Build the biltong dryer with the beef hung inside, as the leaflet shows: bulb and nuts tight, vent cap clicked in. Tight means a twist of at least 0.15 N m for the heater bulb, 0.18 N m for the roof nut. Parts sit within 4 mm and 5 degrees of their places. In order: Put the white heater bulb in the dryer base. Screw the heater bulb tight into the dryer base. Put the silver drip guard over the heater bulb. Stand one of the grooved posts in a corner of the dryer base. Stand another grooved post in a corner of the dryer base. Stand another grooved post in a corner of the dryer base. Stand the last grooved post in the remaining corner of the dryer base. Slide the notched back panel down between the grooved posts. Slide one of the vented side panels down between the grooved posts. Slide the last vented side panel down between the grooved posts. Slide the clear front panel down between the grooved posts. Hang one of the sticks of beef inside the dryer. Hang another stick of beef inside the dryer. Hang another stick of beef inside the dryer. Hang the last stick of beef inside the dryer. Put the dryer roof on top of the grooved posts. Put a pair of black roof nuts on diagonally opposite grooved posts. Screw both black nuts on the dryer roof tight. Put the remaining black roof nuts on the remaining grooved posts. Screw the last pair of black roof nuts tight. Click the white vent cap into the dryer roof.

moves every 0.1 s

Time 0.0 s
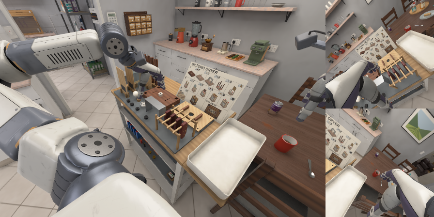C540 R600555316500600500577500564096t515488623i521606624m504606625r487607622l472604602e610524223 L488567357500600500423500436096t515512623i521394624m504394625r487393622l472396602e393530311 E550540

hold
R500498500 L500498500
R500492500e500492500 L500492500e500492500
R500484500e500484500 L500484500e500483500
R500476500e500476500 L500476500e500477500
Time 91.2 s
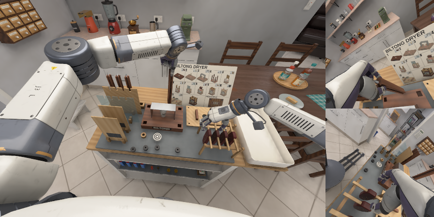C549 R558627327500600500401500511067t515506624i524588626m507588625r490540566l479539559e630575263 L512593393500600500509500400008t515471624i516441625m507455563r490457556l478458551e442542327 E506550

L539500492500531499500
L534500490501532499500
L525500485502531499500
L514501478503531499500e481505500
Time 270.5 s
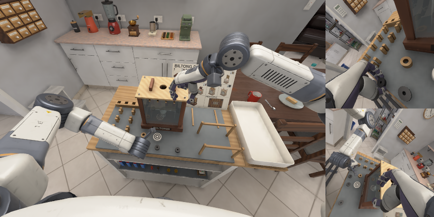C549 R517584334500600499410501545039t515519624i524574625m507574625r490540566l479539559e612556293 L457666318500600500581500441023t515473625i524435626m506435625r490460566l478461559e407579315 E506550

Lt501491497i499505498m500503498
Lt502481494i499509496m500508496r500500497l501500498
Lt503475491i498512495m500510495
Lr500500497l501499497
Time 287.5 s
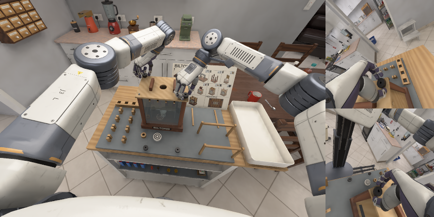C549 R524595352500600500415500448031t515524624i524570625m507570625r490540566l479539559e594555306 L474595391500600500598500520031t515476624i524430625m506430625r490460566l478461560e455545327 E506550

R501500500500505499500t500504500i500495500m500495500 L501500500500504500500t500497500i500504500m500504500
R501500499500506500500t500497500i500495500m500495500 L500500500500506500500t500504500m500504500
R500500500500511500500t500502499i500499499m500498499 L500500500500512500500m500504500e485493501
R500500500500522500500t502516496i499495499m499495498r500500498l500500499 L500500500500523500500m500504500
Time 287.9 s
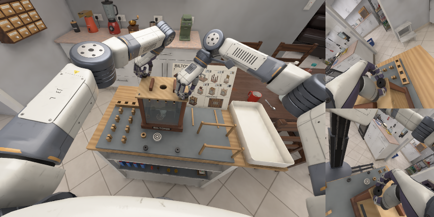C549 R525595351500600500411500455024t514526624i524565625m507564625r490540566l479539559e596555304 L474595392500600500599500512025t515475624i524435625m506435625r490460566l478461560e452544327 E506550

R500500500501536500500t503528491i499492497m499492496r500500497l501500497 L500500500500536500500t501490498i499504499m500502499r500500499l501500499
R500500499501549500500t504530489i498488496m499488495 L500500500500549500500t502479495i499509498m500506497r500500497l501500497e447484497
R500500499501555500500i498486495m500487494r500500497l501501497e534484475 L500500499500555500500t503471491i498513496m500510495
R499500499500554501500i498486496r500500497 L499499499500554500500t501476492r500500497
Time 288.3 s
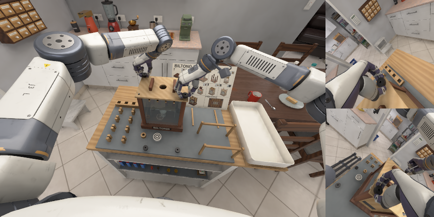C549 R525595352501600500401501512019t514531624i524565625m506565625r490540562l479539556e608552297 L474595392499600500589501455019t516471624i523436625m506437624r491460563l479461557e434538326 E506550

R499500499500550501500t504526490m500487495l500500498 L499499499500549499500t501475491i498514495m500512495r500500497l500500498e450492489
R499500500500547501500i498487496m499488495r500500497l500500498 L499499501500546499500l500500498
R499500501500546500500t504524491i498488497m499489496l500500498e503474495 L500499501500545499500t501477491m499511495r499500497l500500498
R499500500500545500500t504523492i498489497r500501497l500501498 L500499500500545500500t500478492i498513496r499500497l501499498
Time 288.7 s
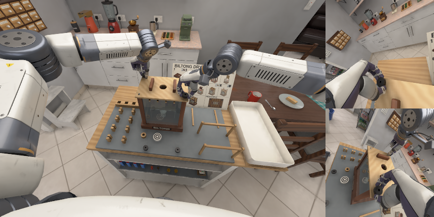C549 R525595351500600500427500569019t514531624i524565625m506565625r490540559l479540553e613544292 L474595391500600500545500411019t516470624i524436625m506437624r490460560l479460555e417537322 E506550

R499500500500547500500t504522492m500490496l500501498e488479508 L500499500500547500500t500479493i498512496m499510496l500499498e463504485
R499500500500550500500t504521493i498490497 L499499501500549499500t500480493m500509496r500499498l500499498
R499500501501550500500t504520493r500501499l500501499 L499499501500549499500r500499498l500499498e471503486
R499500501501549499500m499491497l500501499 L499499501500548499500t500481493i499511496
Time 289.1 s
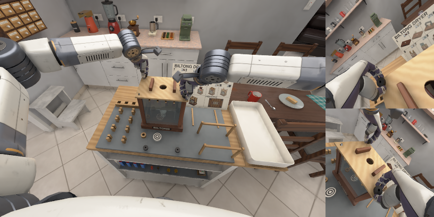C549 R525595351499600500483500599019t514531624i524565625m506565625r490541557l478541552e607538296 L474595391499600500482499402019t516471624i523436625m505437624r490459558l478459552e404539317 E506550

R500500501500547499500t504519494r499501499e463491523 L500499501500546499500r500499499
R500500501499547499500r499501499 L500499501500545499500
R500500501499546499500r500502499 L500499502500545499500
R500500500500545499500e461499519 L500499501500545499500t500479493i498512497r500498499l500499499e507530508
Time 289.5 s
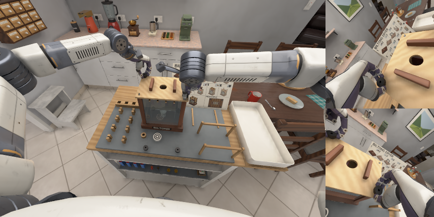C549 R525595352500600500542500591019t515530624i524565625m506564625r490542556l478542551e594535304 L474595391499600500429499429019t516471624i524436625m505437624r490459557l478459552e400544316 E506550

R500500499499548499500e457489516 L501498501500548499500e520539512
R501500499499552499500e452478512 L500499500500551500500e534539516
R500500500499552499500e453478509 L500500500500552500500
R500500500500551499500e455480506 L500501500500551500500t499480493i498511496
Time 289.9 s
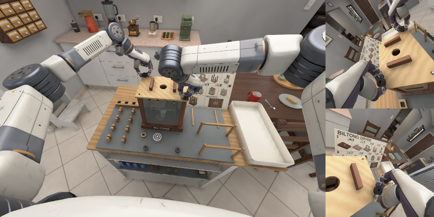C549 R525595352500600500589500546019t515530624i524565625m506564625r490543556l478542551e577529309 L474595391500600500401500487019t516471624i524436625m505437624r490457556l478458551e411557321 E506550

R500500499500545500500e463486504 L501500500500545500500
R501500499500529500500 L501499500500529500500t499481494m500508497
R501500500 L501499499500513501500
hold
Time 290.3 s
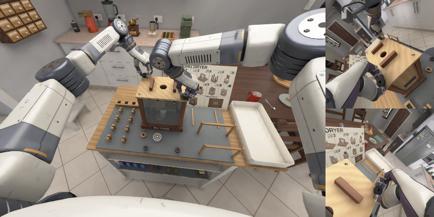C550 R525595351500600500600500506019t515530624i524565625m506564625r490543556l478542551e567526310 L474595391501600500404501528019t515471624i523436625m505437625r490457556l478458551e426555326 E506550

L499499499
R499500499500500500500
hold
hold
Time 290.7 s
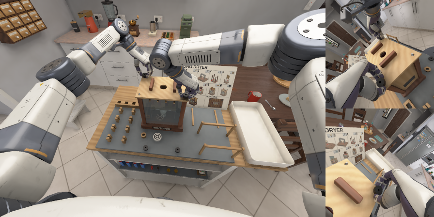C550 R525595351500600500600500506019t515530624i524565625m506564625r490543556l478542551e568526310 L474595391500600500404500529019t514471624i523436625m505437625r490457556l478458551e427555326 E506550

L500498500
L500498500t501480493
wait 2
R501500500500497500500t501514496i499493498m500494498 L500498500500497500500t501486496i499508498m500506498
R501500500500493500500t500504499i500498499m500498499 L500498499500492500500t500496499i500502499m500502499
